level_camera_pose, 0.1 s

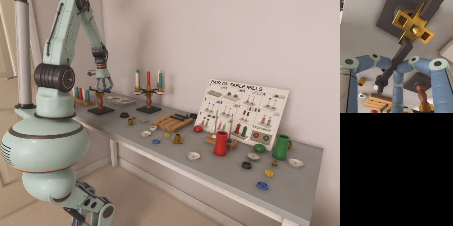R -411 325 1307, 7 100 -1, 62 -3 79, 8, tips 0 -17 132, 7 7 130, -6 7 131. Base. Camera 475, 1 33 94, 100 -3 0
R397581577507600499562497579008t500500500i500500500m500500500 B500500500

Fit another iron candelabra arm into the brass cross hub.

R397583577509600498562496579000t500512493i492493492m509491491
